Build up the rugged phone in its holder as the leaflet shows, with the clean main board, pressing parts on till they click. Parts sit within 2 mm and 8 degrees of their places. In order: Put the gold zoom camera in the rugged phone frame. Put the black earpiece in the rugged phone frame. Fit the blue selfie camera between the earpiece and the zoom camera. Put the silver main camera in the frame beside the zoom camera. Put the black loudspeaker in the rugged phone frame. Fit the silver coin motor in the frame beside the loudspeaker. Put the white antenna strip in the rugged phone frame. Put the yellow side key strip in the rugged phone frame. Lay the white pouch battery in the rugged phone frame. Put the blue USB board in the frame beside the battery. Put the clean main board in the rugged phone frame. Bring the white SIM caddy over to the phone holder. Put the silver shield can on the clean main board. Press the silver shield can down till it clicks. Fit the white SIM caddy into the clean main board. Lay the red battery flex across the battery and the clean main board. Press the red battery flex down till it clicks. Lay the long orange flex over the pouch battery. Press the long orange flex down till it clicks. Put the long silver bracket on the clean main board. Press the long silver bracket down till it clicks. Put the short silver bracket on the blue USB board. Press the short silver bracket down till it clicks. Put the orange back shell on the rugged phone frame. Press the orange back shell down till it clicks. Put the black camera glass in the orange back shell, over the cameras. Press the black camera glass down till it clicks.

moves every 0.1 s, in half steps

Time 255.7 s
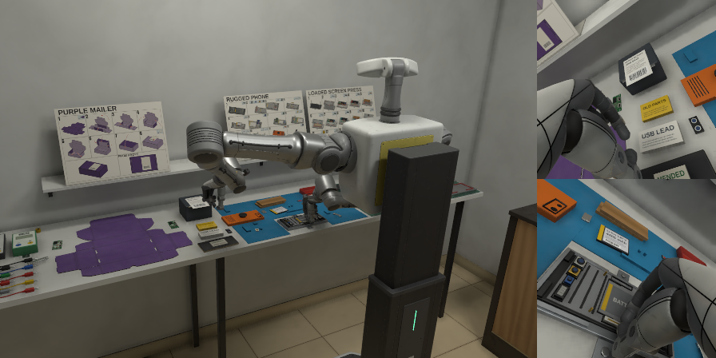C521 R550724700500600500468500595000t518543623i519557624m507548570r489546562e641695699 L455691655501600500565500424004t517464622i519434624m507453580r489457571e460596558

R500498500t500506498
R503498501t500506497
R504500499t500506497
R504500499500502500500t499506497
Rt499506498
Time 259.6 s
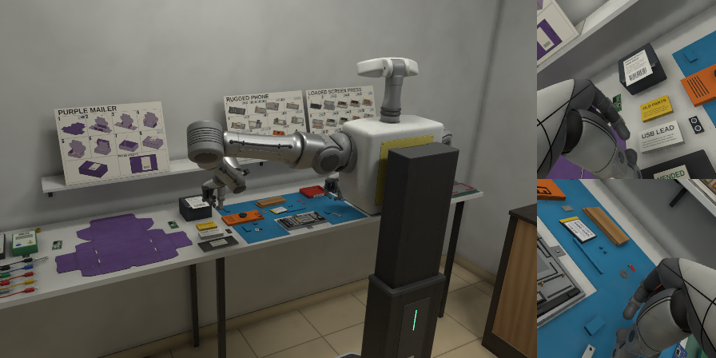C521 R581711733501600500424500565004t517536623i519565624m506547580r489544572e687669721 L455691655501600500565500424004t517464622i519434624m507453580r489457571e460596558

R575498584498460501500
R575500584498460501500
R575500584499460503500
R575500584499460503500
R577500583498460501500
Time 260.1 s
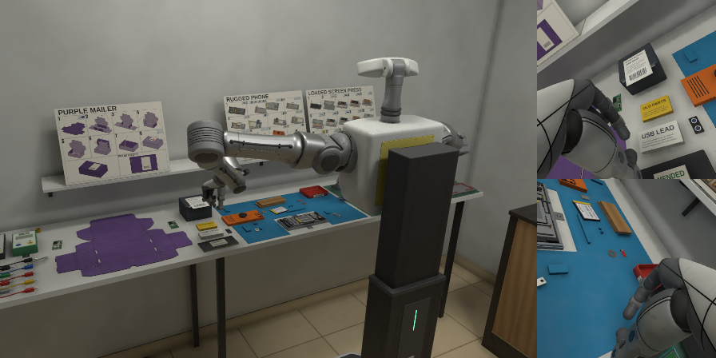C521 R600711755500600500405500532004t517536623i519565624m506547580r489544572e706643724 L455691655501600500566500424004t517464622i519434624m507453580r489457571e460596558

R575500584500460500500
R577500586500460500500
R575500587500460500500
R574500585500460500500
R573500581499460498500
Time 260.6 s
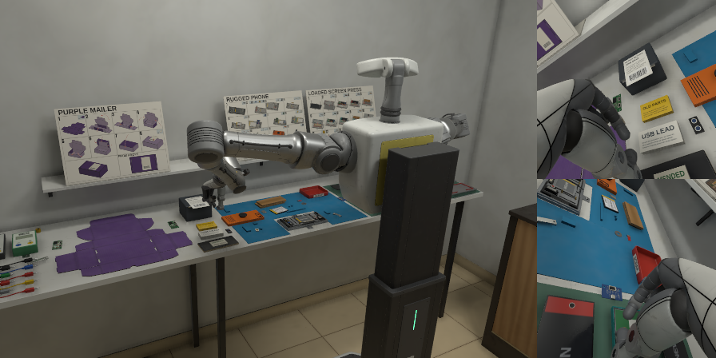C521 R620712778500600501400500496004t517536623i519565624m506547580r489544572e706624729 L455691655501600500565500424004t517464622i519434624m507453580r489457571e460596558

R572502579497460499500
R569506579497460499500
R565508572499462498500
R554510560499468498500
R540512543499476498500
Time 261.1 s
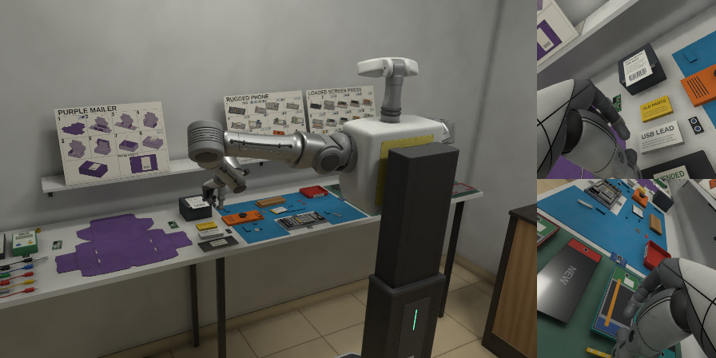C521 R636714797498600500406499465004t517536623i519565624m506547580r489544572e695632734 L455691655501600500565500424004t517464622i519434624m507453580r489457571e460596558

R528514527499484496500
R516510509499492496500
hold
R502500496
hold
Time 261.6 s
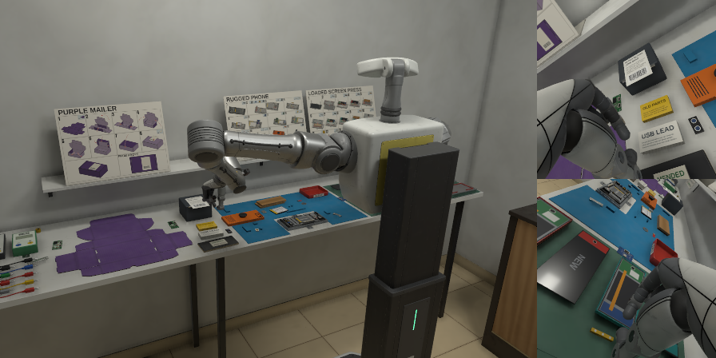C521 R639715799500600500408500460004t517536623i519565624m506547580r489544572e689635737 L455690655501600500565500424004t517464622i519434624m507453580r489457571e460596558

R501500497
R503510493
R505522489500502500500
R507532488
R506536491e485516503
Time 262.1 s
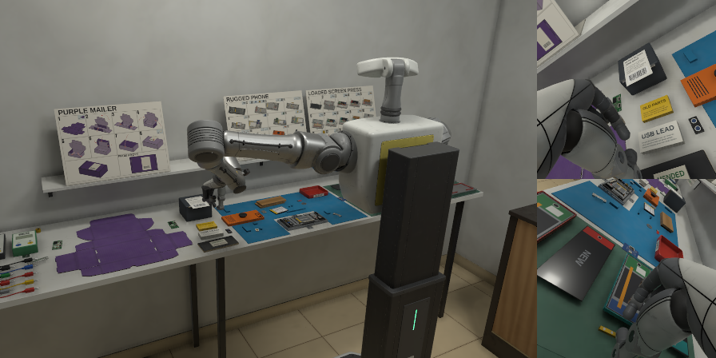C521 R640721798500600500408500461004t517536623i519565624m506547580r489544572e689637736 L455691655501600500565500424004t517464622i519434624m507453580r489457571e460596558

R504534495
R503526498
R502520496
R501514497
hold
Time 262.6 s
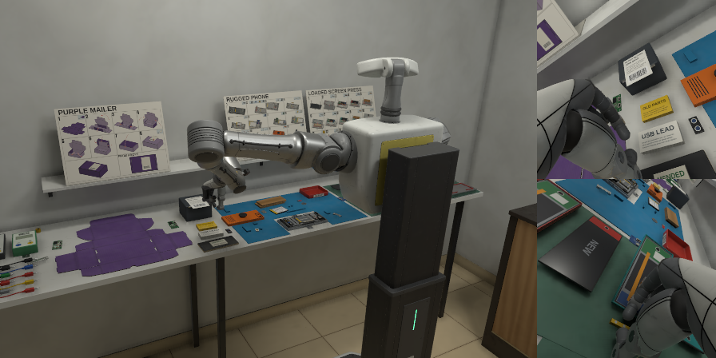C521 R640727797500600500408500461003t517536623i519564623m506547580r489544572e686640736 L455691655501600500565500424004t517464622i519434624m507453580r489457571e460596558

hold
Ri499502501
hold
Rt500502500i499500501
Rt501505500i500497501
Rt501505500
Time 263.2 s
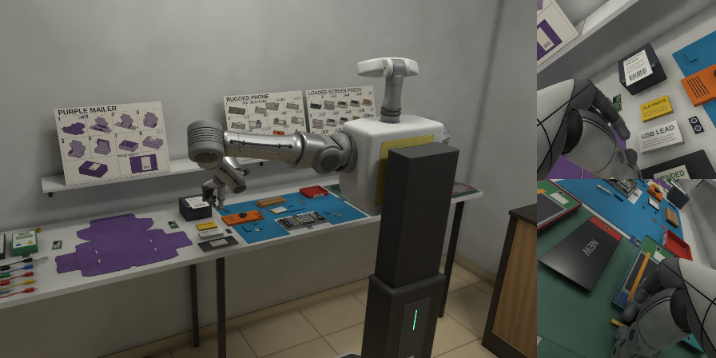C521 R640727797500600500408500461000t518539623i519562623m506547579r489544572e686640736 L455691655501600500565500424004t517464622i519434624m507453580r489457571e460596558

Rt501506500i500496501
Rt501505500i501496501
Rt501505500i501495500
Rt500502499i500498499
Rt500505498i500496498m500500498r500500498
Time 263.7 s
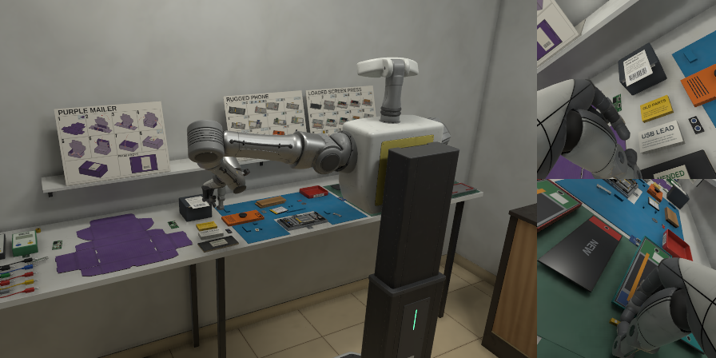C521 R640727797500600500408500461000t518544623i520558624m506547580r489544572e686640736 L455691655501600500565500424004t517464622i519434624m507453580r489457571e460596558

Rt501506497i501496497m500500496r500500497
R502500499i501495498r500500497
Rm500500497r500500497
R501496497t501506498m500500497r500500497
R499482496500502500500
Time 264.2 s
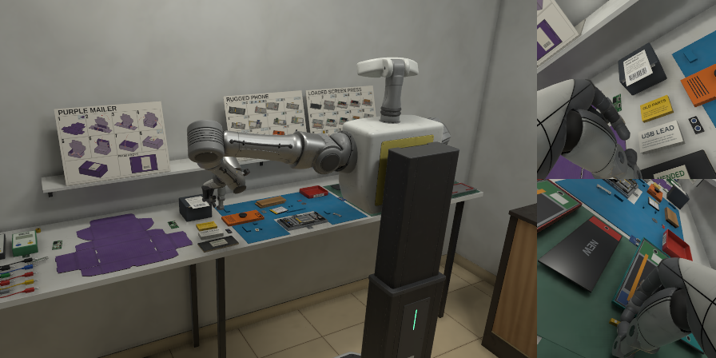C521 R640726797500600500408500461000t518544623i520558624m507547574r489544566e686640736 L455691655501600500565500424004t517464622i519434624m507453580r489457571e460596558

R494466492500504500500m500500497r500500497
R473460474502514499500
R448464455502524499500m500500497r500501497
R432470437500532500500e551462483
R421476428499538503500e542462487
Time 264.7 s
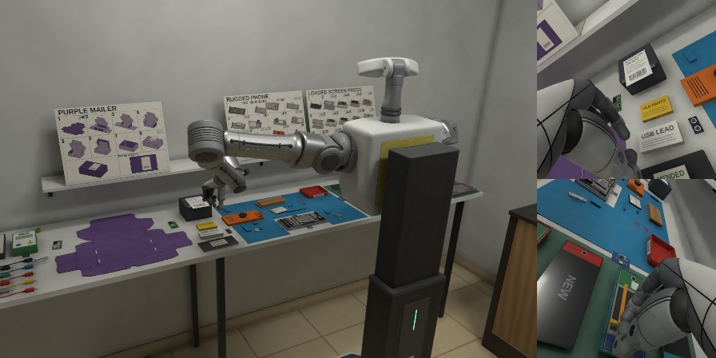C521 R628718788502600500402502479000t519544623i520559625m507547570r489545563e698632733 L455690655501600500565500424004t517464622i519434624m507453580r489457571e460596558

R416482424499542503500i501495497m500501499r500501499
R416488424501542502500
R414488425501540502500
R415490422499540503500
R411490420501540504500
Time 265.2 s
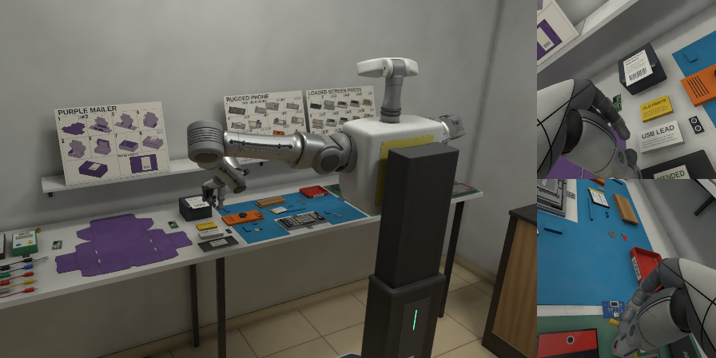C521 R606715768502600499401502516000t519544623i520559624m507548569r489546562e702626732 L455691655501600500565499424004t517464622i519434624m507453580r489457571e460596558

R411492420501540504500
R412494422502540503500
R414494425502542503500
R414494425502542503500
R414494425503542501500
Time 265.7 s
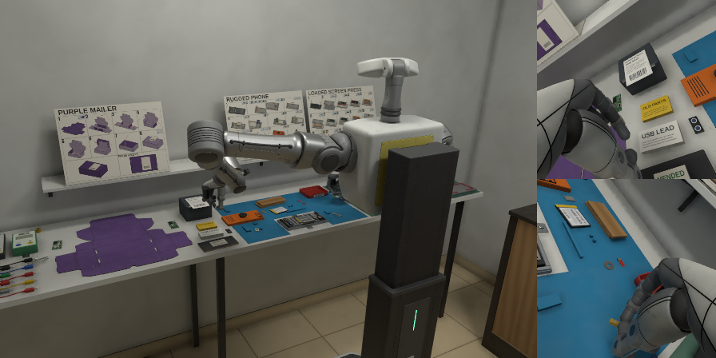C521 R583713749500600499414501551000t519544623i520559624m507548569r489546562e695649729 L455691655501600500566499424004t517464622i519434624m507453580r489457571e460596558

R414496425503542501500
R414496425503542501500
R413496423502542499500e379580487
R414498425502540499500e368570482
R414498425502540499500e363564471
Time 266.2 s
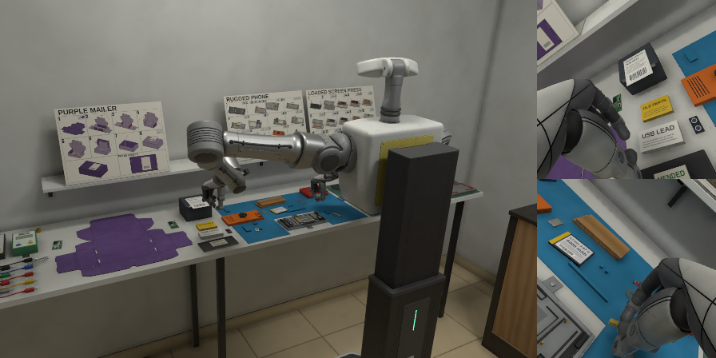C521 R560713729500600500438500579000t519544623i520559624m507548569r489546562e667672725 L454691655501600500566499424004t517464622i519434624m507453580r489457571e460596558

R415498427500540500500e359558462
R424498433502536499500e370544460
R436498440502532499500e385532457
R450498454502524499500e412520462
R467498469502516499500e439510473
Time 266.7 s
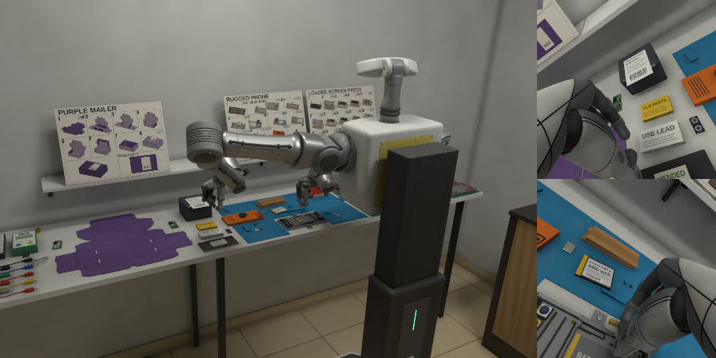C521 R544712715500600500461500592000t519544623i520559624m507548569r489546562e637683715 L454691655501600500565500424004t517464622i519434624m507453580r489457571e460596558

R484498484500508500500
hold
hold
hold
R496510498
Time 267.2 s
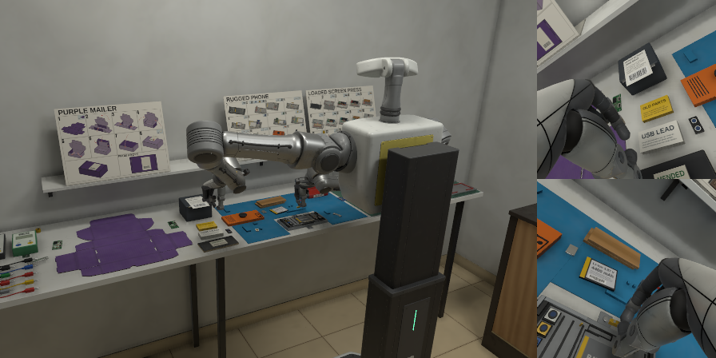C521 R541713713500600500465500594000t519544623i520559624m507548569r489546562e634683713 L455691655501600500565500424004t517464622i519434624m507453580r489457571e460596558

R489522495
R488530496500502500500
R491532497
R496532498
R501526497
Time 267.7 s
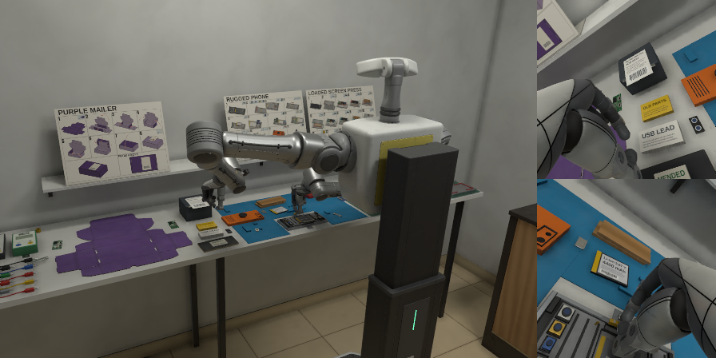C521 R538721713501600500466501594000t519544623i520559624m507548569r489546562e632685710 L454691655501600500566499424004t517464622i519434624m507453580r489457571e460596558

R503520498
R502514499
R502508499
hold
R506504498
